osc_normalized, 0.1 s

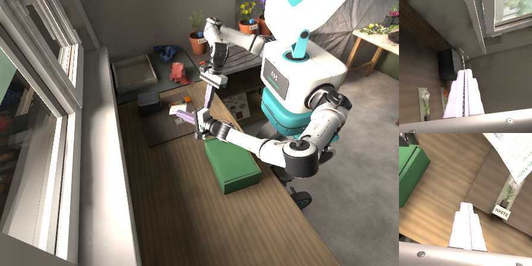R 428 -82 144, 31 14 -94, 43 -90 0, 0. L 569 -38 178, 57 -81 -13, -3 -17 98, 0. Base. Camera 600 697 818, -10 -67 -73, -96 25 -10

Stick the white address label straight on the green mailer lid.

[0.000, 0.000, 0.000, 0.000, 0.000, 0.000, 1.00, 0.000, 0.000, 0.000, 0.000, 0.000, 0.000, 1.00, -0.009, 0.000, 0.082]
